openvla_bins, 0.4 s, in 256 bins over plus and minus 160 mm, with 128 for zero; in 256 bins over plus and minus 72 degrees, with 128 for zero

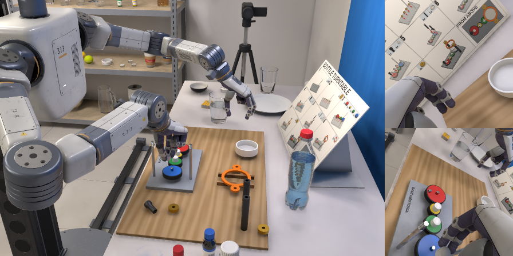R -71 75 1092, -1 89 46, 48 -40 78, 11, tips 15 33 124, 24 59 125, 7 58 125, -10 41 57, -22 41 51. L 164 -51 1363, 0 89 47, -97 -11 21, 50, tips 15 -14 124, 24 -80 125, 7 -80 126, -10 -40 66, -21 -39 60. Camera 689, 0 -89 -46

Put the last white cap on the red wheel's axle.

146 83 196 129 132 130 0 128 129 127 128 127 128 128 127 128 128 130 127 128 128 128 128 128 128 128 128 128 135 128 128 128 128 128 128 128 128 128 128 128 128 128 128 128
